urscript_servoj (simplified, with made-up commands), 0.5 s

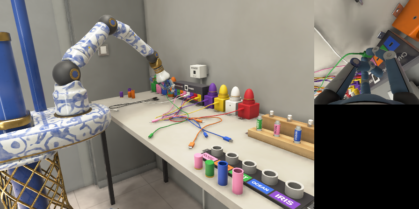R joints -28 47 -14 83 -4 30 28, 670 148 61, 39 -9 -92, 92 -7 39, 20, tips 0 28 103, 12 0 143, -14 1 145. Torso joints 553. Base. Camera -88 -1019 360, 47 84 -26, 86 -51 -7
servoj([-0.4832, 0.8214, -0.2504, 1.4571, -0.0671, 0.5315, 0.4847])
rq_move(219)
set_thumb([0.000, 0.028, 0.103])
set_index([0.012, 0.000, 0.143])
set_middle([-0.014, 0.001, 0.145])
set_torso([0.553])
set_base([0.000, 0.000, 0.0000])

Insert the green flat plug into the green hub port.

servoj([-0.4517, 0.8979, -0.2325, 1.3376, -0.0591, 0.5571, 0.4653])
rq_move(245)
set_thumb([0.000, 0.029, 0.103])
set_index([-0.008, 0.000, 0.133])
set_middle([0.005, -0.001, 0.134])
